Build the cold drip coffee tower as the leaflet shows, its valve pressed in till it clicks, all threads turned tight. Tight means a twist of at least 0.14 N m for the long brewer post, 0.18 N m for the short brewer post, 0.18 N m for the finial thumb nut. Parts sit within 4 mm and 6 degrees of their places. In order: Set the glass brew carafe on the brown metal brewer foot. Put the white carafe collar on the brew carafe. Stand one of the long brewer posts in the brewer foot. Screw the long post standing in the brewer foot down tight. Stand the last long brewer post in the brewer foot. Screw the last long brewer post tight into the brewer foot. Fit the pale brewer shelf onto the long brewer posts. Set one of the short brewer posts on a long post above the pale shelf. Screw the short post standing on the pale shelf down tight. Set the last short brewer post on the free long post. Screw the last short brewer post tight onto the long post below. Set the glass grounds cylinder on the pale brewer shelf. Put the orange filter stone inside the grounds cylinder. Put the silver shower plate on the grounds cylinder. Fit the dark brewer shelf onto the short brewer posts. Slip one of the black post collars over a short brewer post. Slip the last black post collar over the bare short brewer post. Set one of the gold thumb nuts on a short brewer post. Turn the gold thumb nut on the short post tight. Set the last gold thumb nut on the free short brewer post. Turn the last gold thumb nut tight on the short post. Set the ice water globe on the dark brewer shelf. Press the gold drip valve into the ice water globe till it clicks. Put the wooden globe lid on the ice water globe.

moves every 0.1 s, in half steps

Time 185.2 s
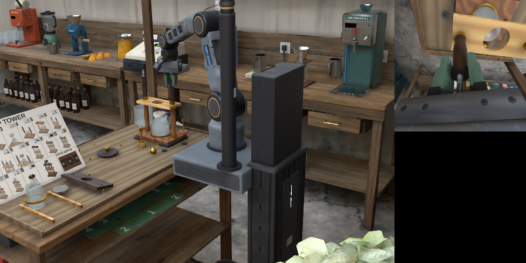C520 R466636775501600501405500533024e509560707

R499498497499612502500
R499498497499614502500
R499498497499614502500
R499498497499612502500
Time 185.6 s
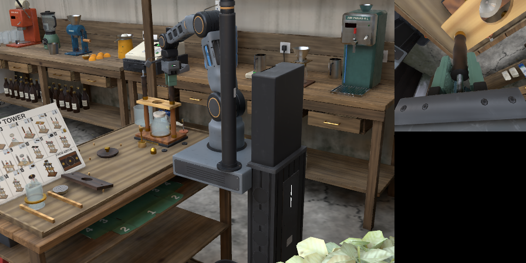C520 R466636775501600500470500595024e509560707

R498498499499612502500
R498498499499614502500
R498498499501614503500
R498498499501606503500
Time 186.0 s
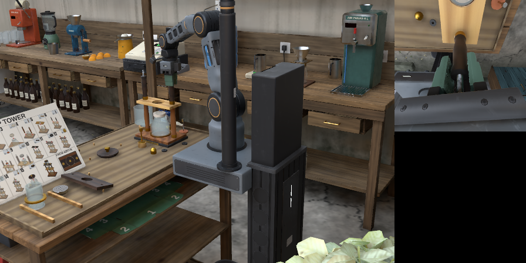C520 R466636775501600500550500587024e509560707

R500498500499568502500
hold
hold
hold
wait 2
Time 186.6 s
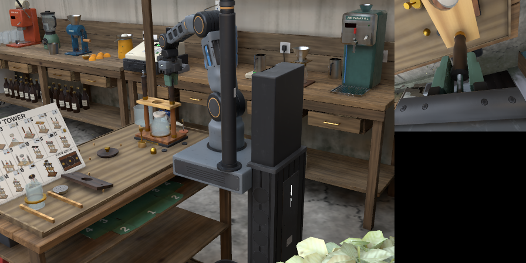C520 R466636775500600500573500568024e509560707

R498496499
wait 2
R500496500501500503510
R500496500501498503509
R500496500499488502500
R500496500500474500500
